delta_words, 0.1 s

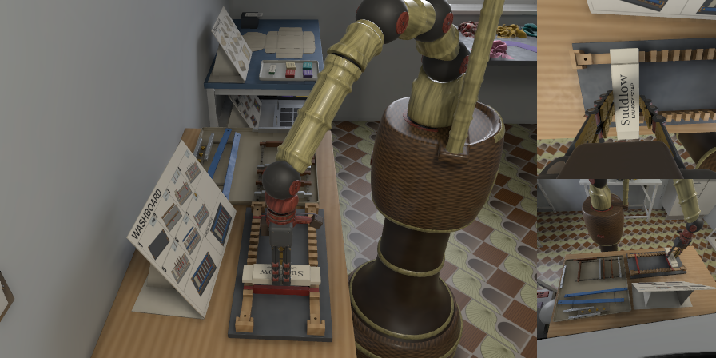R 23 840 777, 1 100 1, 5 -1 100, 49. Base. Camera 950, -1 59 81, 100 1 0

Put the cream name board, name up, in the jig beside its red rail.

R left 2 down 15 near 42 tipnear 1 close 13
